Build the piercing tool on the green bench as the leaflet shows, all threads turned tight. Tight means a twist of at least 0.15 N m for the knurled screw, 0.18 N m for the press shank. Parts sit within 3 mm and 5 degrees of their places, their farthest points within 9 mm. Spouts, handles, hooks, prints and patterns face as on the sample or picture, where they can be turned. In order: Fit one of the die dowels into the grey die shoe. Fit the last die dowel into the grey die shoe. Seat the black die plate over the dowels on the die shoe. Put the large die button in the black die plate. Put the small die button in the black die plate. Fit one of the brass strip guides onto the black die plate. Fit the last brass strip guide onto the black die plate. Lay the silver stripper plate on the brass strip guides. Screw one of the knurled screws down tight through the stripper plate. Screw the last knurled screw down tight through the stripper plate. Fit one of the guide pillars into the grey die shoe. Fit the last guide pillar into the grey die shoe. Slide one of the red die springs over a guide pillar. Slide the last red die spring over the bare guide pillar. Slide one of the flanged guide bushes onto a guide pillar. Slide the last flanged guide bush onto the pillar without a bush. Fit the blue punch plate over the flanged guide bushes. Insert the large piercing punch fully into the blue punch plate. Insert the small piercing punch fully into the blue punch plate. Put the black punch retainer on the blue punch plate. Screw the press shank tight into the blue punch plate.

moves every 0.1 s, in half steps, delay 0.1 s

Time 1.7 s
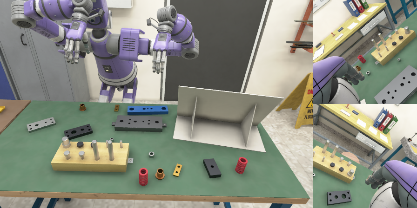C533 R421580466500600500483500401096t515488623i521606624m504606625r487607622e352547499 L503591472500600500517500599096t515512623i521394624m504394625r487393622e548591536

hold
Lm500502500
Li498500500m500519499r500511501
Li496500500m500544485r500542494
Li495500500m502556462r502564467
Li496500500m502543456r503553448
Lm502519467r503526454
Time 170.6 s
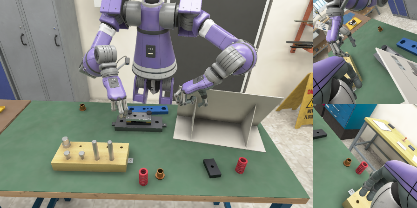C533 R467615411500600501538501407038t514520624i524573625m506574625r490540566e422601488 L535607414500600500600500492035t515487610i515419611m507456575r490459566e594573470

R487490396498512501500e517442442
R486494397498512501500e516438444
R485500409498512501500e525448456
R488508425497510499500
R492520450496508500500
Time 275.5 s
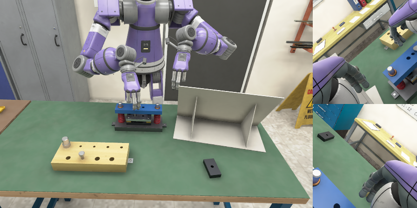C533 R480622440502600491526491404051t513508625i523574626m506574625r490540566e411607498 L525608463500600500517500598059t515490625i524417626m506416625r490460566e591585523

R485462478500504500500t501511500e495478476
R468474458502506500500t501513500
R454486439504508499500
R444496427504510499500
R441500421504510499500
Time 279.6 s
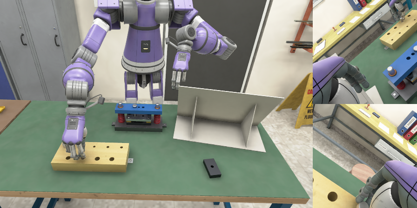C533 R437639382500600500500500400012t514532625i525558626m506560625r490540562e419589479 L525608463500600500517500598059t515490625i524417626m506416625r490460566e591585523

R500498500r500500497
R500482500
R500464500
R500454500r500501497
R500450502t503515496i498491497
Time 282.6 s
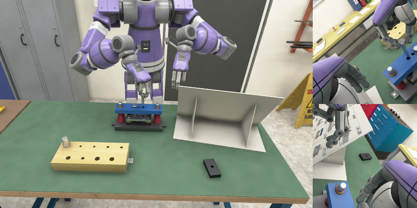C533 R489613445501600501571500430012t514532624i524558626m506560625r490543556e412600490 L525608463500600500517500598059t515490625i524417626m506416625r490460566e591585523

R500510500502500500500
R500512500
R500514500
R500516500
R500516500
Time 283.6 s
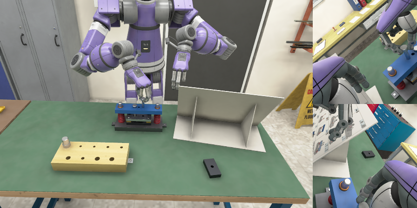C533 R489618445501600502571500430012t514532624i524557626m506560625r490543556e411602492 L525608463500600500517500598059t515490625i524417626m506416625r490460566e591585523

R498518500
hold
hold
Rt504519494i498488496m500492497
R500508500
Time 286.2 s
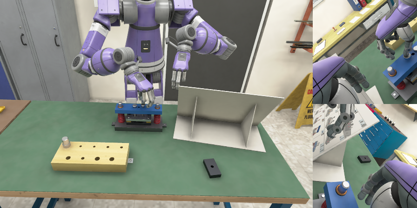C533 R492623442507600493571490430021t515529624i524566626m507565625r490540565e411605496 L525608463500600500517500598059t515490625i524417626m506416625r490460566e591585524

R498524500t500499500
R498520500
hold
Rt500497501
hold
Rt500496502
R500516500t501492502i500503500m500504501 L500496498500502500500
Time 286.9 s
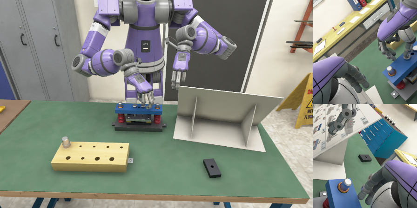C533 R492624442507600493571490430020t515530623i524566626m507565625r490540566e411606497 L525608463500600500517500598059t515490625i524417626m506416625r490460566e591585524

R500510500t501485502i500509500m500509501 L500476498500506500500
R498500500t501476500i500514499m500514500 L497454496500510500500
R498482500t501468500i500517500m500517500 L492434497500516500500
R496464501t501469498i500513500m500513500 L484418498500520500500
R492448499500498502500t500492499 L478406499500522500500
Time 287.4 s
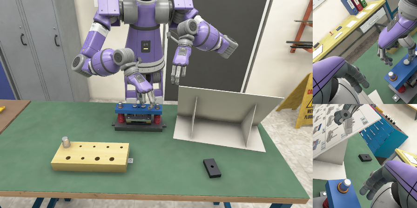C533 R491622442507600493571491430061t516505625i524582626m507582625r490540566e411604495 L524598463500600500526500596059t515490625i524417626m506416625r490460566e591580518

R481448496504496503500t499505500 L476402503502524500500e488446453
R465452492507492507500t499510501 L488404514502526500500e496444466
R451460492507492507500 L504412530500526500500
R451474494507492507500 L534446548500524502500
R459482493507494505500 L562478560500524502500
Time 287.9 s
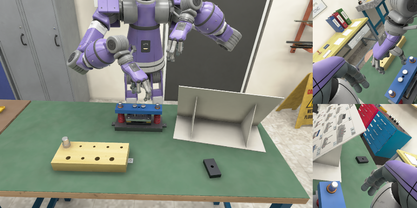C533 R483610441502600498575497434065t515506624i524586626m507586626r490540566e406597490 L522573467500600499548500588059t515490625i524417626m506416625r490460566e592567513

R479492497504496503500 L581506564502524500500
R494498499 L587522561502522500500
L584532556502520500500
L581538552502518500500
L564534542500512500500
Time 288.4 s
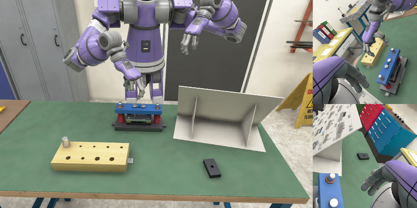C533 R479608440500600500576500436065t515507624i524586626m507586626r490540566e404595490 L543576483500600500564500576059t515490625i524417626m506416625r490460566e608564548

R500502500 L546526530500508500500
L537522523502508500500
L537524521502508500500e488354580
L546532526500508500500e475374570
L565546536498508500500e471414568
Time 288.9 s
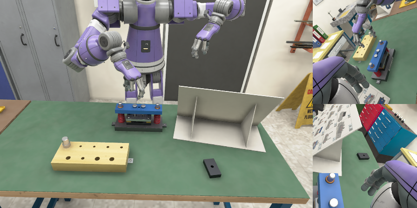C533 R478608440500600500576500435065t515507624i524586626m507586626r490540566e404595490 L556585492500600501572500570059t515490625i524417626m506416625r490460566e608533573

L574558541498508500500
L570568541500508500500
L555570533502508498500
L539564523502506498500
L524554513
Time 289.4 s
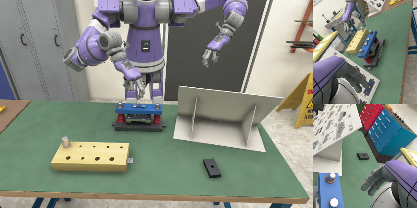C533 R479608440500600500576500436065t515507624i524586626m507586626r490540566e404595490 L572600500500600500575500566059t515490625i524417626m506416625r490460566e604528582

L513546508500504500500
L507530505
L502514502
hold
hold
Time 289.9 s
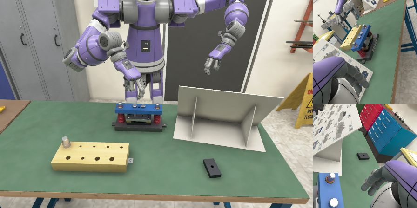C533 R479608440500600500576500436065t515507624i524586626m507586626r490540566e404595490 L575608502500600500577500564059t515490625i524417626m506416625r490460566e605530581

hold
B504502500
B512507500
B524513500
B535519499
B544523499
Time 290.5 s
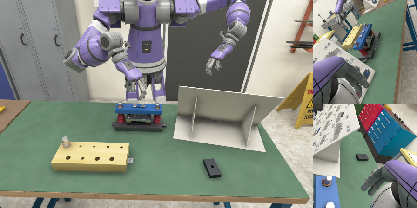C533 R483608434500600500576500435065t515507624i524586626m507586626r490540566e411595482 L579608497500600499577500564059t515490625i524417626m506416625r490460566e612530573

L501502496 B550527499
B555530499
B557531499
B557531499
B552528500
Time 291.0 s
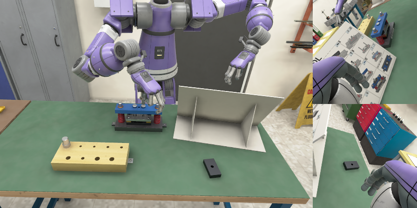C533 R503608409500600500576500435065t515507624i524586626m507586626r490540566e431595456 L599608470500600500577500564059t515490625i524417626m506416625r490460566e632530547

B547526500
B539521499
B531517499
B520511500
hold
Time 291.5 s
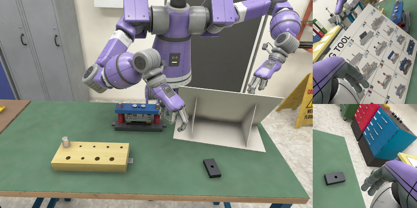C533 R518608389500600500576500435065t515507624i524586626m507586626r490540566e445595439 L614608450500600500577500564059t515490625i524417626m506416625r490460566e646530529

hold
hold
hold
hold
hold
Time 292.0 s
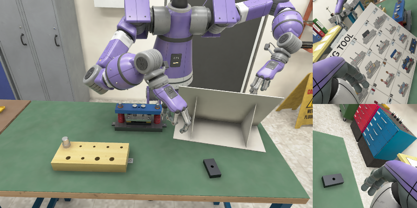C533 R518608389500600500576500435065t515507624i524586626m507586626r490540566e444595439 L614608450500600500577500564059t515490625i524417626m506416625r490460566e646530529

hold
hold
R520508497500490500500
R541516492500480500500
R557524490500474500500
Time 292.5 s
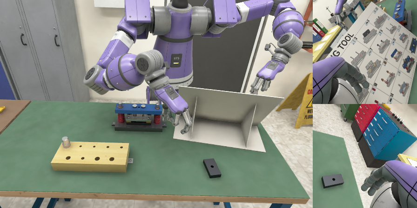C533 R521609388500600500579500439065t515507624i524586626m507586626r490540566e447595437 L614608450500600500577500564059t515490625i524417626m506416625r490460566e646530529

R563528489500470500500
R565532489500466500500
R565534489498466498500
R563540489500466498500
R561544490500466500500
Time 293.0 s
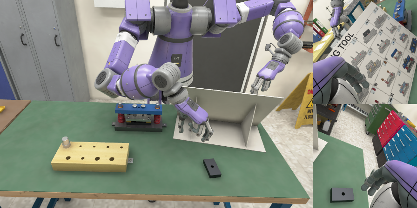C533 R538617385500600500594500465065t515507624i524586626m507586626r490540566e461596432 L614608450500600500577500564059t515490625i524417626m506416625r490460566e646530529

R557546490500466500500
R553550491498466500500
R550556493498466498500
R544560494500466498500
R531560494500468500500
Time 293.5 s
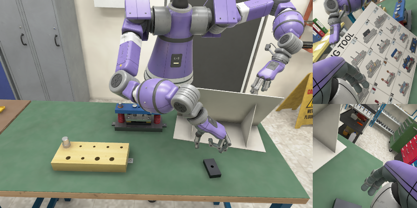C533 R552631383500600500600500496065t515507624i524586626m507586626r490540566e476595429 L614608450500600500577500564059t515490625i524417626m506416625r490460566e646530529

R522560497498472500500
R510550499498480500500
R502540500500486500500
R500522498
hold
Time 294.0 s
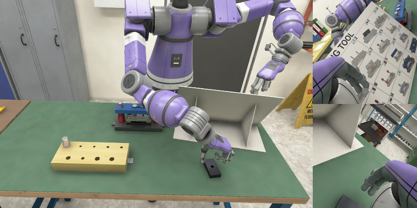C533 R556644382500600500599500516065t515507624i524586626m507586626r490540566e484594429 L614608450500600500577500564059t515490625i524417626m506416625r490460566e646530529

R500500500
hold
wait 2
R502512500t500504500i500496500m500495500
R502524500
R500530500t500504500m500495500
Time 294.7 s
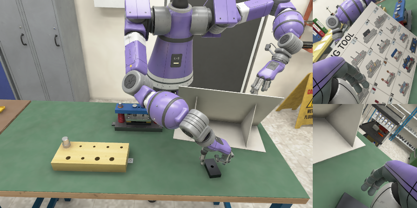C533 R557647382500600500599500516059t515509624i524584626m507583626r490540566e485595429 L614608450500600500577500564059t515490625i524417626m506416625r490460566e646530529

R500528500t500504500i500496500m500495500
R500522500t500504500i500496500m500494500
R500514500t500504500i500496500m500494500
R500506500t500504500i500495500m500494500
Rt500504500i500494500m500494500
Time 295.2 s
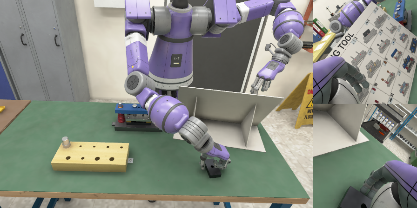C533 R557652382500600500599500516048t515514624i524579626m507576626r490540566e487595430 L614608450500600500577500564059t515490625i524417626m506416625r490460566e646530529

Rt500504500i500494500m500494500
Rt500504500i500494500m500499500
Rt500504500i500493499m500501499
Rt500499500i500493500
Rt500505499i499496499m500495499
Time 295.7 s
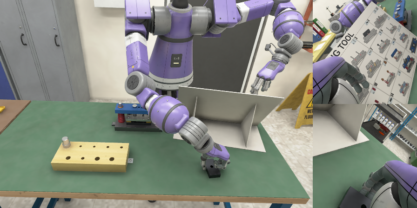C533 R557652382500600500599500516039t515518625i524571626m507573625r490540566e487596430 L614608450500600500577500564059t515490625i524417626m506416625r490460566e646530529

Rt501514497i499493498m499491498r500501498
Rt502523495i498491497m499488497r500500497
Rt502523495i499490497
Rt502523495i499489498m500489497r500500497
Rr500500497
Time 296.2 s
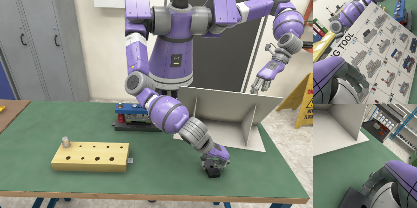C533 R557652382500600500599500516036t515519624i524570625m506570625r490540563e487596430 L614608450500600500577500564059t515490625i524417626m506416625r490460566e646530529

hold
R500496500r500500497 L496502503500502500500
R498480500500506500500 L479508511500510500500
R496458501500514500500 L458516520500522500500
R488440502500524500500i498489497r500501498 L442522530500530500500
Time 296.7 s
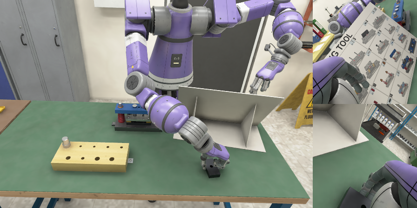C533 R556650382500600500599500513036t515519624i524570626m507570626r490540559e484596430 L612609452500600500580500559059t515490625i524417626m506416625r490460566e646531528

R476432501500530500500 L436528533500534500500
R464432501500534500500 L434532533500536500500
R456436502500538500500r500501499 L440534530500534500500
R448442503500538500500 L453532525500528500500
R444444504500536500500 L470530516500522500500
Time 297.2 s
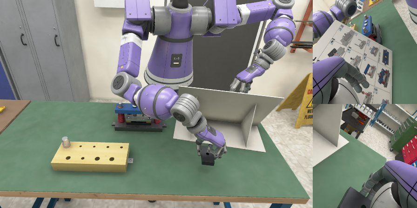C533 R546631383500600500598500479036t515519624i524570626m506570625r490542557e468598432 L595618460500600499595500530059t515490625i524417626m506416625r490460566e649537523

R438450504500538500500r500501499 L485518508
R436454503500538500500 L496506503
R436458505502536500500 L500500500500500500500
R434460505502536500500
R434464503500536500500
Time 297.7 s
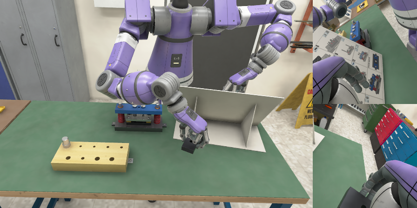C533 R531620384500600500587500451036t515519624i524570626m506570625r490543556e453598437 L592620461500600500597500525059t515490625i524417626m506416625r490460566e649540522

R430464503500538500500
R428466504500538502500
R430468503500536502500
R434470505502534500500
R434472503500534500500
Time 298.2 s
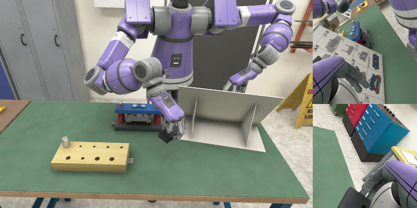C533 R512612385500600500565500424036t515519624i523570626m506570625r490543556e441596442 L593620461500600500597500525059t515490625i524417626m506416625r490460566e649540521

R446480503500528500500
R458486502500520502500
R476490501500512502500
hold
hold
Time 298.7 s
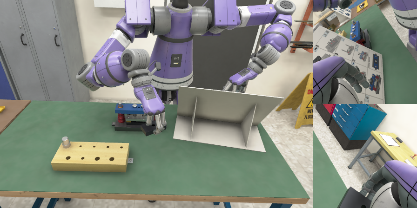C533 R501608385500600500549500413036t515519624i523570626m506570625r490543556e435595445 L593620461500600500597500525059t515490625i524417626m506416625r490460566e649540522

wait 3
L500500502
hold
hold
Rt501523495m499489496
hold
B499500500
B492499500
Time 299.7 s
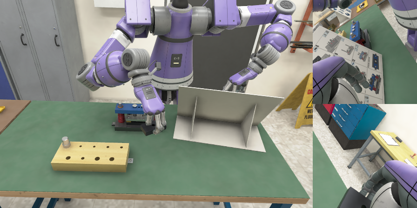C533 R501608385500600500549500413036t515519624i523570626m506570625r490543556e435594445 L593620461500600500597500525059t515490625i524417626m506416625r490460566e649540522

B480498500
L497498506 B466497500
B453495500
B445494500
B439494500
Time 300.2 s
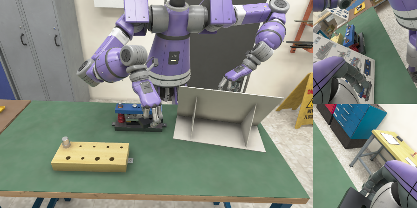C533 R497608401500600500549500413036t515519624i523570626m506570625r490543556e430594464 L588620477500600500597500525059t515490625i524417626m506416625r490460566e644540540

B439494500
B441495500
B448495500
B457496500
B470497500
